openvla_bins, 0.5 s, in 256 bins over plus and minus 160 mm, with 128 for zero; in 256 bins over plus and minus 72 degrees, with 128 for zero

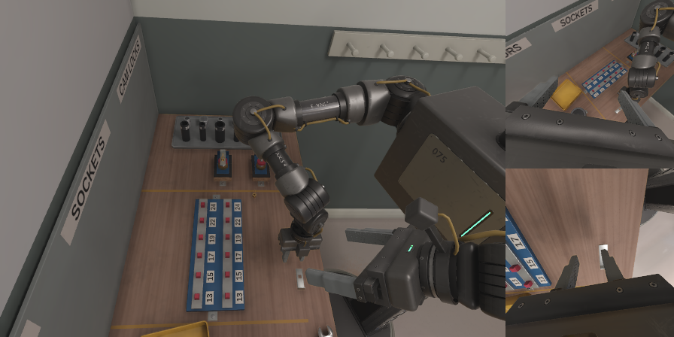R 121 265 925, -10 72 69, 99 -2 16, 41. L 124 127 457, -71 6 70, 65 -32 68, 110. Base. Camera 935, 7 -65 -76

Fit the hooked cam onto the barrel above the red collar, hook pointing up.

144 158 121 125 135 132 95 128 128 128 128 128 128 255 128 128 128
